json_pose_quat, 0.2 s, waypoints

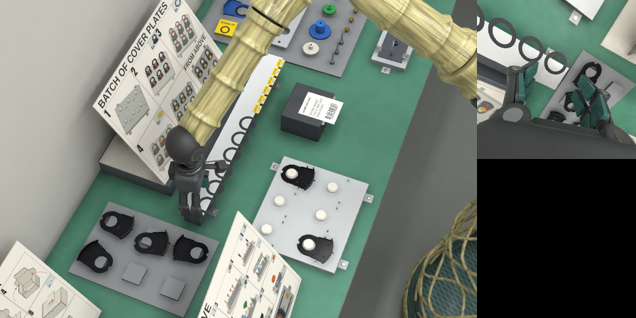R 735 -512 116, -1 1 -100, 70 71 0, 73. Base. Camera 1117 342 1716, -28 -46 -84, -82 57 -4
{"arm": {"position": [0.735, -0.512, 0.116], "rotation": [0.004, -0.381, -0.925, -0.003], "gripper": 0.073}, "base": [0.000, 0.000, 0.000]}

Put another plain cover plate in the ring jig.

{"arm": {"position": [0.796, -0.519, 0.116], "rotation": [-0.002, -0.363, -0.932, -0.004]}}
